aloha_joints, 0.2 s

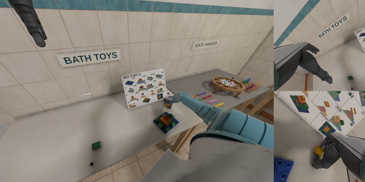R joints 1 54 3 61 63 -36 -9, 392 -646 -4, 0 -1 -100, 94 -35 0, 17, tips 17 23 106, 17 67 107, 6 43 75. L joints 122 -5 -57 62 64 -114 59, 472 -32 598, 0 0 -100, -100 0 0, 96, tips 15 12 123, 21 -106 124, 4 -106 125. Torso joints 385. Base. Camera 110 -54 634, 61 -50 -62, -63 -77 0
[2.126, -0.084, -0.998, 1.084, 1.120, -1.989, 1.023, 1.00, 0.015, 0.012, 0.123, 0.021, -0.106, 0.124, 0.004, -0.106, 0.125, 0.016, 0.941, 0.054, 1.065, 1.100, -0.624, -0.154, 0.18, 0.017, 0.023, 0.106, 0.017, 0.067, 0.107, 0.006, 0.043, 0.075, 0.385, 0.000, 0.000, 0.000]

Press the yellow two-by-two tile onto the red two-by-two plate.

[2.126, -0.084, -0.998, 1.083, 1.119, -1.989, 1.023, 1.00, 0.015, 0.012, 0.123, 0.021, -0.106, 0.124, 0.004, -0.106, 0.125, 0.017, 0.940, 0.053, 1.062, 1.100, -0.625, -0.156, 0.14, 0.017, 0.027, 0.106, 0.017, 0.064, 0.106, 0.006, 0.043, 0.072, 0.385, 0.000, 0.000, 0.000]
